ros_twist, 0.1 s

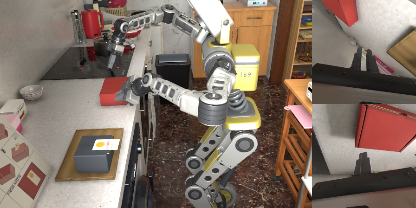R 577 -124 138, 35 22 -91, -53 85 0, 0. L 462 220 134, 75 -43 -50, 10 83 -55, 13. Base. Camera 174 1309 684, 11 -88 -47, -99 -10 -5

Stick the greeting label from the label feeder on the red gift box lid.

right_twist: {linear: {x: 0.000, y: 0.000, z: 0.000}, angular: {x: 0.00, y: 0.00, z: 0.00}}
right_gripper: {position: 0.000}
left_twist: {linear: {x: -0.002, y: 0.252, z: 0.009}, angular: {x: -0.71, y: 0.23, z: 0.13}}
left_gripper: {position: 0.013}
cmd_vel: {linear: {x: 0.000, y: 0.000}, angular: {z: 0.00}}
